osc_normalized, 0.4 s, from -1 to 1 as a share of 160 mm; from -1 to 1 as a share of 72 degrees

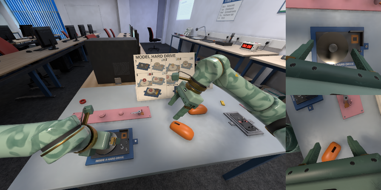R 477 -232 118, 10 40 -91, 97 -23 0, 75. L 452 78 52, 41 -16 -90, -35 -93 0, 105. Base. Camera 223 -22 429, 77 -20 -61, -26 -97 0

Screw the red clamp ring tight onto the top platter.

[0.000, 0.000, 0.000, 0.000, 0.000, 0.000, -0.36, 0.173, 0.189, 0.144, 0.001, 0.041, 0.068, -0.74, 0.000, 0.000, 0.000]
